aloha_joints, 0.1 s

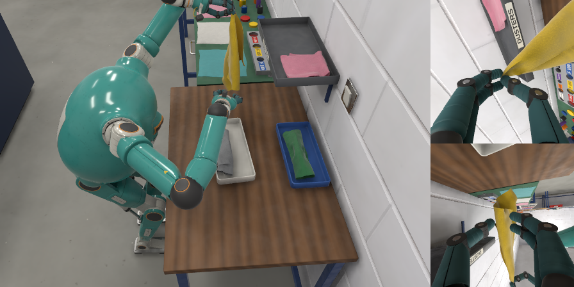R joints 101 80 -54 130 102 -30 -89, 457 -4 195, 25 88 -40, -96 28 1, 25, tips 0 -21 146, 12 21 146, -12 21 147. L joints 143 77 -47 124 -109 104 -135, 476 175 450, 95 -1 -31, -27 43 -86, 0, tips 0 6 144, 12 -7 146, -12 -4 145. Torso joints 367. Base. Camera 344 -1033 1045, 4 68 -74, 100 -6 -1
[2.498, 1.344, -0.820, 2.172, -1.909, 1.821, -2.357, 0.00, 0.000, 0.006, 0.144, 0.012, -0.007, 0.146, -0.012, -0.004, 0.145, 1.756, 1.404, -0.939, 2.262, 1.778, -0.528, -1.551, 0.20, 0.000, -0.021, 0.146, 0.012, 0.021, 0.146, -0.012, 0.021, 0.147, 0.367, 0.000, 0.000, 0.000]

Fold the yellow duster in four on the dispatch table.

[2.498, 1.344, -0.820, 2.172, -1.909, 1.821, -2.357, 0.00, 0.000, 0.002, 0.142, 0.012, -0.003, 0.144, -0.012, -0.002, 0.144, 1.756, 1.404, -0.939, 2.261, 1.779, -0.528, -1.552, 0.20, 0.000, -0.021, 0.146, 0.012, 0.021, 0.147, -0.012, 0.021, 0.147, 0.367, 0.000, 0.000, 0.000]
